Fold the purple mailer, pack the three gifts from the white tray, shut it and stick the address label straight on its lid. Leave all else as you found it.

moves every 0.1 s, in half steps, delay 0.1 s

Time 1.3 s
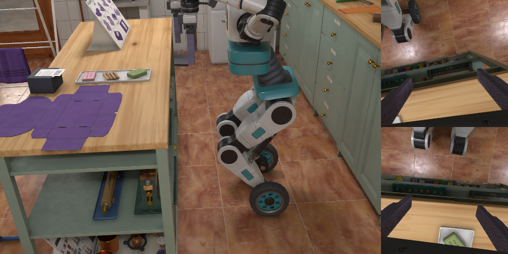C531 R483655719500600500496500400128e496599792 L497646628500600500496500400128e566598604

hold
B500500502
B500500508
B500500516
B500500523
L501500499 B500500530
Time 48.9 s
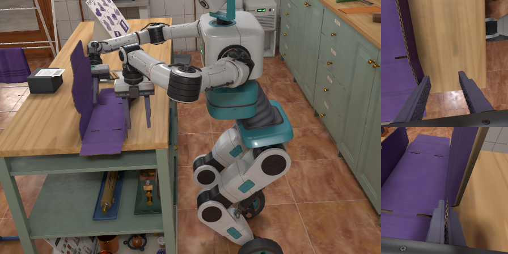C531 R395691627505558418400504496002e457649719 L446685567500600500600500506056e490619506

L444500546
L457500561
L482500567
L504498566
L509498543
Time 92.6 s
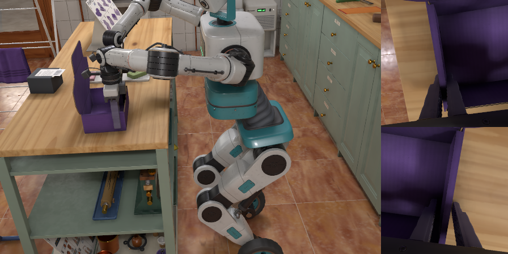C531 R422694635500600501493499600034e457604697 L427690578500600500493500600011e476610523

R503492500 L501496501
R506478503 L507488501
R509466502 L510484501
R506474500 L508488500
R503492500
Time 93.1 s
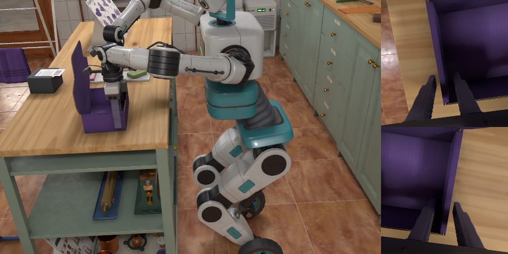C531 R424688634500600500493500600034e458602698 L429688579499600500493500600034e477609522

hold
hold
R500500500
R500492500e500490500 L500492500e499492501
R500476500e500474500 L500476500e499476501
R500460500e501460501 L500460500e499460501
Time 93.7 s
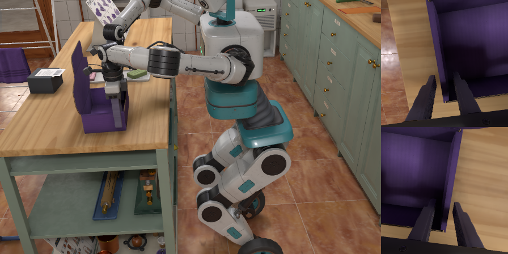C531 R424687635500600500493500600034e459600698 L429687578500600500493500600034e478608522

R500452500e501454501 L500450500e501454501
R500450500e501454501 L500450500e501456501
R500456500e501458501 L500456500e500458500
R500460500e500460500 L500462500e499460501
R500470500e499464499 L500470500e497464500
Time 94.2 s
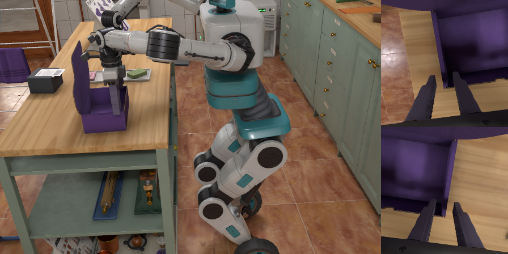C531 R424674635500600500493500600034e459588698 L429674579499600500493500600034e478596522

R500484500e497476500 L500484500e497476500
Re497494500
hold
hold
hold
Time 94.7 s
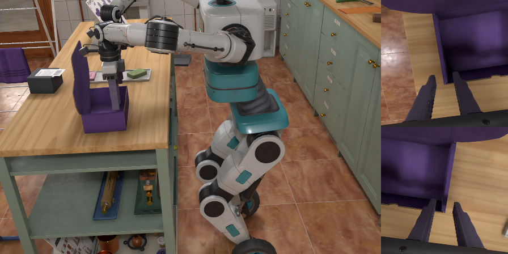C531 R424670635500600500493500600034e459583698 L429670578500600500493500600034e477591522

R504502555503486494534 L494474492499528501522
R510506610505470486500 L487452485497558503500
R514506632506464481500 L487444485496566502500
R514506630508464483500e522510574 L485444484497566500500
R514506630508464483500e524508568 L485446481497568500500
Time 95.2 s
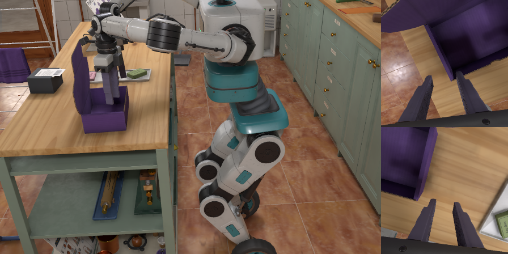C531 R426670654508600504475498597040e461586712 L427661576498600499528502596056e479589521

R514506630508464483500 L484446482496568502500
R513506631509466484500 L479446484497566503500
R513506631509466484500 L472450486497566503500
R511504630509464484500 L458454486496566502500
R511504621509466484500e526508537 L441460487496566502500
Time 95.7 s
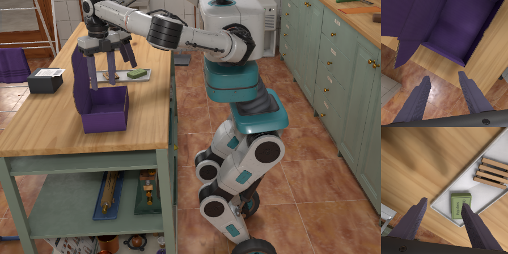C531 R429672690520597516443498582068e468590730 L421646571495600499580505560056e480587522

R507502575507480490500 L415468490496566502500e465496552
R502498524504494496500 L398476490497562503500e452498573
L429488495499540501500
L474498498
hold
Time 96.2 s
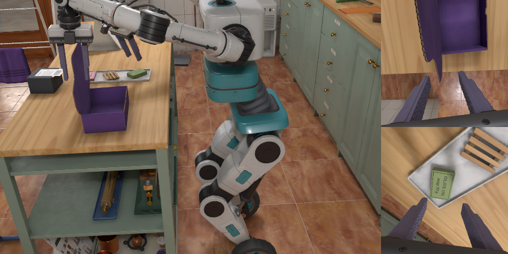C531 R430673707525594523431500572068e472591736 L401638568494600500599506509056e470587536

hold
R502538489 L500500500499500501500
R506572481e481536497
R505570486e485544502
R501554493
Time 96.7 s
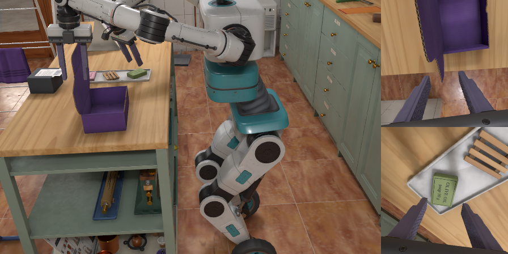C531 R431680705525594524431500572068e470595735 L400638568493600499599507508056e470587536

R500546497 L500500500
R501538499
R500522500
R500506500
hold
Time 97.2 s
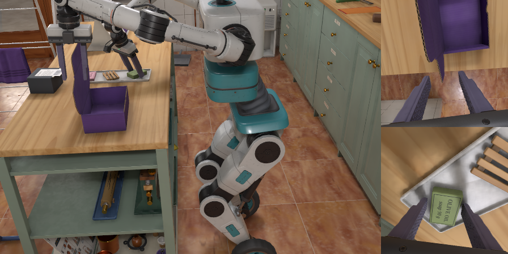C531 R432692704525594524431500572068e467601735 L400638568493600499599507508056e470587536

R500500500
R500500500500500500480
hold
hold
hold
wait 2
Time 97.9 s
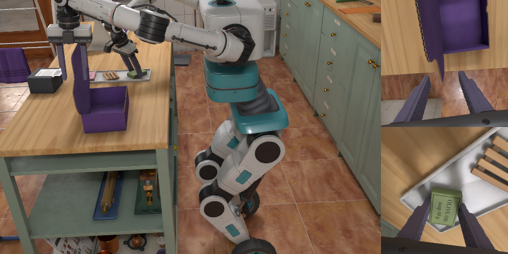C531 R432692704525594524431500572053e467601735 L400638568493600499599507508056e470587536

R500494500500500500493
R500460500500500500504
R499424499500498500500
R498408487500488500500 L500500500
R496410475500478500500
R491432459500464500500
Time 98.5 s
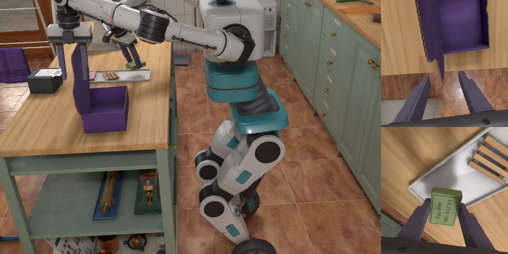C531 R431681703524594524429500571053e470596735 L400638568493600499599507508056e470587536

R489454447501454499500
R488470443501452499500e481474456
R486478441500450500500
R486480441500450500500
R485480440500450500500
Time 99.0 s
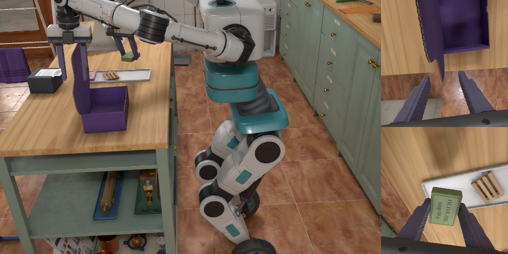C531 R428665689511594532406500534053e466588725 L400638568493600499599507508056e470587536

R485480440499450501500
R486480441499450501500
R486482441500450500500
R486486438500452500500
R486490438500452500500
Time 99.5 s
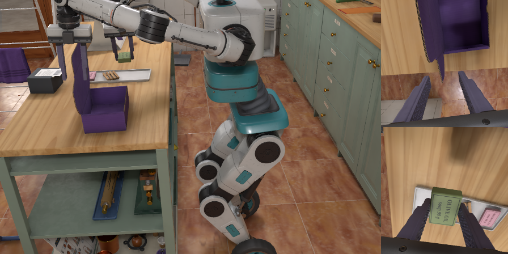C531 R425660672494594534401500485053e462585715 L400638568493600499599507508056e470587536

R486494438500450500500e493492466
R486500438500450500500e493494469
R487504437499450501500
R487508437499450501500
R487512437500450500500
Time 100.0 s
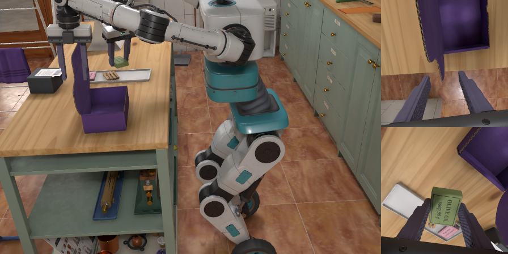C531 R421659654479594527420500441053e460584706 L400638568493600499599507508056e470587536

R487514434500450500500
R487516434500450500500
R489516435500450500500
R489514435499450501500
R489516435497450500500
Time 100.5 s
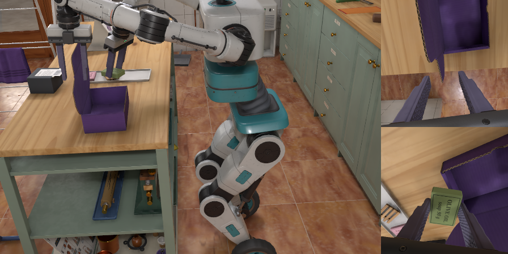C531 R418663636469594515457500410053e457588698 L400638568493600499599507508056e470587536

R489516435500450500500
R490514437500450500500
R493512439499454501500
R496508463499472501500
hold
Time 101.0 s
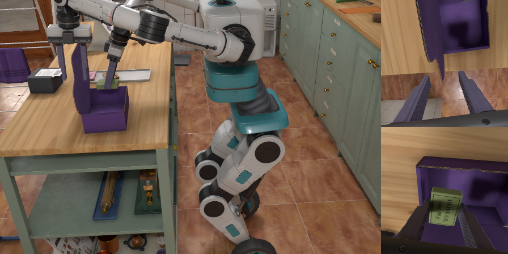C531 R415667618466594499504500400053e454593692 L400638568493600499599507508056e470587536

R500500500
R500500500
R497504500
R490526502
R482550502e494520492
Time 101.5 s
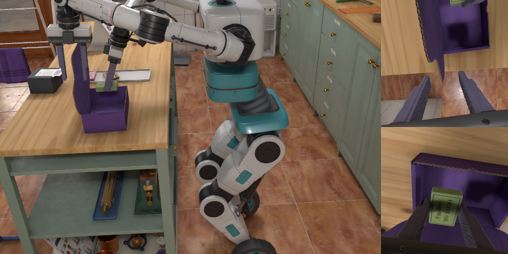C531 R414668617465594497507500400053e454594691 L400638568493600499599507508056e470587536

R477558501
R480554501
R486548501
R493540502
R497532500
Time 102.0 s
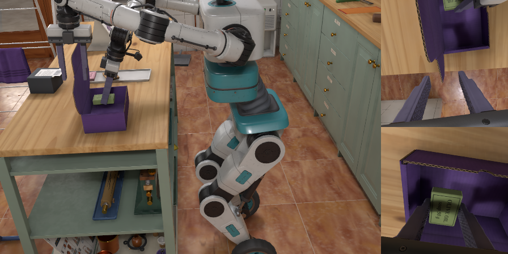C531 R409683617466594497507500400053e452601689 L400638568493600499599507508056e470587536

R500528500
R500528500
R500526500
R500516500
hold
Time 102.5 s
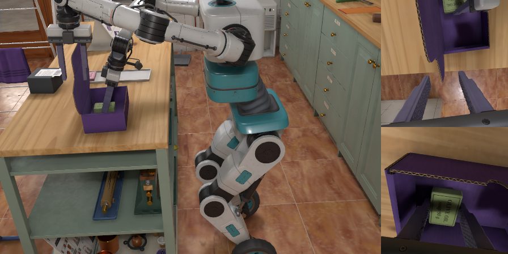C531 R409691617465594497507500400053e451606688 L400638568493600499599507508056e470587536

hold
R500500500500500500519
hold
hold
hold
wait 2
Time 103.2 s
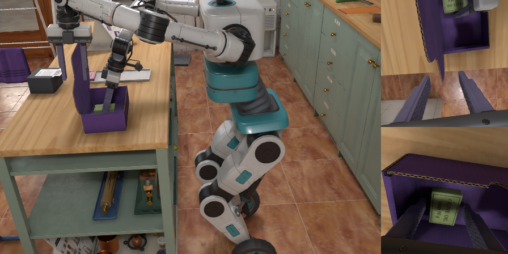C531 R409692617465594497507500400072e451606688 L400638568493600499599507508056e470587536

R500494500
R503470500
R507444501
R511430502
R514424502
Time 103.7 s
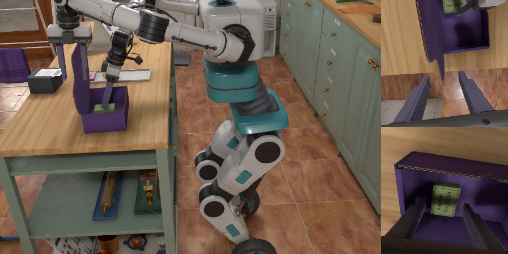C531 R410683617465594497507499400072e452603689 L400638568493600499599507508056e470587536

R520420502
R523424510501504499500
R507442555501522499500
R489462604500542500500
R480472628499552499500e520476573
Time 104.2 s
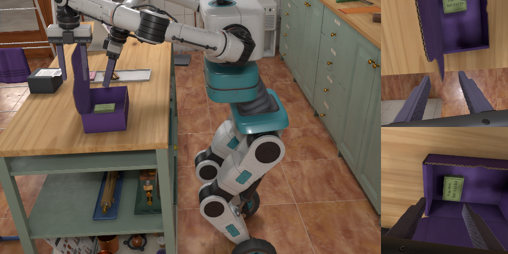C531 R413664626465594501496500400072e455592695 L400638568493600499599507508056e470587536

R482474630500554497500
R483480628501554499500
R483492628501554499500
R481510627500552500500
R483526625503552500500
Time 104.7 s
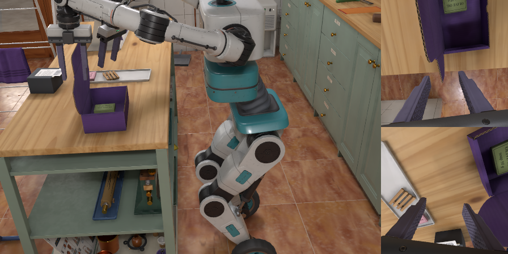C531 R408659662471594517447499415072e461588715 L400638568493600499599507508056e470587536

R486538622503552500500e518516546
R485542620500550500500e517518543
R485544620500550500500e514524540
R486542612501546499500
R493526567503528500500
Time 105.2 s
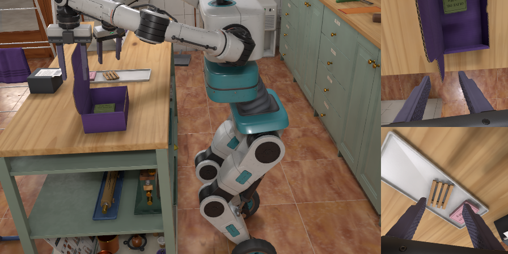C531 R404670696483594529413500451072e466594729 L400638569493600499599507508056e470587536

R498508520501508501500
hold
hold
hold
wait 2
R500498497
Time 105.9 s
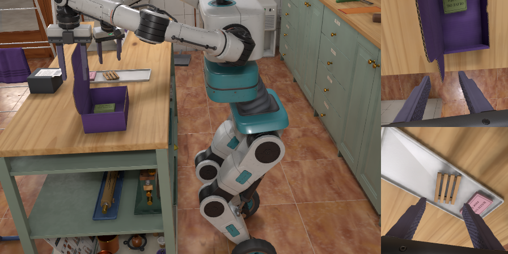C531 R403672701485594531409500458072e467596732 L400638568493600499599507508056e470587536

hold
hold
hold
R493538507
R488572513
